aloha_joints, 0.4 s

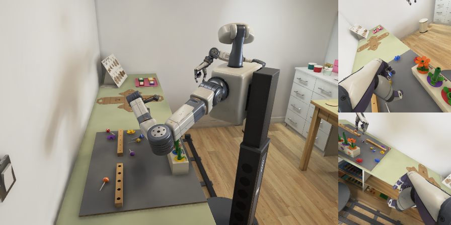R joints 29 83 -16 114 111 -73 -16, 431 -330 276, -14 14 -98, 70 71 0, 17, tips 15 24 125, 15 70 125, 6 43 74, -10 40 66, -21 39 60. L joints 6 71 -5 121 100 -69 -16, 398 273 181, -19 -18 -97, -63 77 -2, 35, tips 15 -13 124, 15 -81 126, 7 -43 74, -10 -40 66, -21 -39 60. Torso joints 713. Base. Camera -428 1215 806, 54 -74 -41, -80 -60 1
[0.112, 1.244, -0.081, 2.120, 1.746, -1.205, -0.284, 0.36, 0.015, -0.013, 0.124, 0.015, -0.081, 0.126, 0.007, -0.043, 0.074, -0.010, -0.040, 0.066, -0.021, -0.039, 0.060, 0.508, 1.450, -0.276, 1.984, 1.941, -1.266, -0.276, 0.18, 0.015, 0.024, 0.125, 0.015, 0.070, 0.125, 0.006, 0.043, 0.074, -0.010, 0.040, 0.066, -0.021, 0.039, 0.060, 0.713, 0.000, 0.000, 0.000]

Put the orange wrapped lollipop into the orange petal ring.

[-0.334, 1.218, 0.410, 2.084, 1.655, -1.182, -0.242, 0.36, 0.015, -0.013, 0.124, 0.015, -0.081, 0.126, 0.007, -0.043, 0.074, -0.010, -0.040, 0.065, -0.021, -0.039, 0.060, 0.511, 1.448, -0.276, 1.985, 1.939, -1.269, -0.274, 0.19, 0.015, 0.024, 0.125, 0.015, 0.070, 0.125, 0.006, 0.043, 0.074, -0.010, 0.040, 0.065, -0.022, 0.040, 0.059, 0.713, 0.000, 0.000, 0.000]
